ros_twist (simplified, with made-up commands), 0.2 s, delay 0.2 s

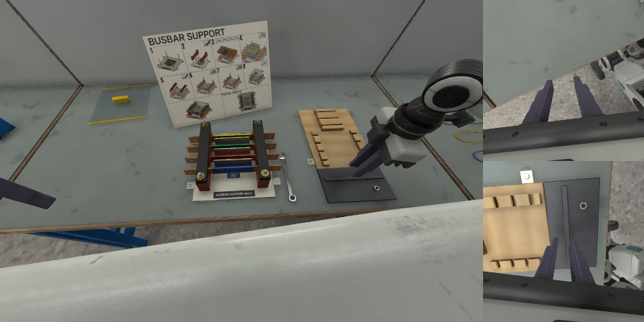R 326 -368 51, 0 0 -100, -95 30 0, 22. L 310 390 141, 0 0 -100, -39 -92 0, 41. Base. Camera 138 -10 468, 52 -7 -85, -14 -99 0

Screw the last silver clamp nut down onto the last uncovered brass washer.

right_twist: {linear: {x: -0.074, y: -0.092, z: -0.045}, angular: {x: -0.03, y: 0.00, z: 0.75}}
right_gripper: {position: 0.022}
left_twist: {linear: {x: 0.000, y: 0.000, z: 0.000}, angular: {x: 0.00, y: 0.00, z: 0.00}}
left_gripper: {position: 0.041}
cmd_vel: {linear: {x: 0.000, y: 0.000}, angular: {z: 0.00}}
